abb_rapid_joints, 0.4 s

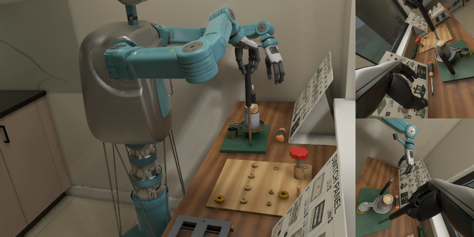R joints 99 38 -77 117 74 -75 44, 459 -68 325, 0 0 -100, 80 60 0, 12, tips 15 32 124, 24 60 125, 6 59 125. L joints 78 36 -65 68 97 -71 -46, 587 190 203, 0 0 -100, -33 94 0, 58, tips 15 -10 125, 24 -83 125, 7 -83 126. Torso joints 339. Base. Camera 380 -1303 680, -14 91 -39, 99 10 -12
T_ROB_R: MoveAbsJ [98.6,38.2,-76.9,117.1,73.6,-74.7,43.8], vmax, fine, tool0;
T_ROB_R: g_MoveTo 12.2;
T_ROB_R: Set_thumb [15.2,32.3,123.9];
T_ROB_R: Set_index [24.1,60.2,125.3];
T_ROB_R: Set_middle [5.9,58.7,125.1];
T_ROB_L: MoveAbsJ [78.1,35.9,-64.8,67.5,97.1,-70.8,-46.2], vmax, fine, tool0;
T_ROB_L: g_MoveTo 57.7;
T_ROB_L: Set_thumb [15.4,-10.2,124.6];
T_ROB_L: Set_index [23.8,-82.7,125.2];
T_ROB_L: Set_middle [6.6,-82.9,125.6];
Set_torso [338.6];
Set_base [0.0,0.0,0.0];

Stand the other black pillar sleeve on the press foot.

T_ROB_R: MoveAbsJ [97.8,39.0,-77.2,118.3,72.7,-74.3,44.3], vmax, fine, tool0;
T_ROB_R: g_MoveTo 0.0;
T_ROB_R: Set_thumb [16.1,45.2,119.7];
T_ROB_R: Set_index [22.8,52.6,123.0];
T_ROB_R: Set_middle [6.3,53.0,122.8];
T_ROB_L: g_MoveTo 58.1;
T_ROB_L: Set_thumb [15.2,-9.9,124.6];
T_ROB_L: Set_index [23.7,-82.3,125.2];
T_ROB_L: Set_middle [6.5,-83.1,125.7];
Set_base [-0.2,-0.2,0.0];
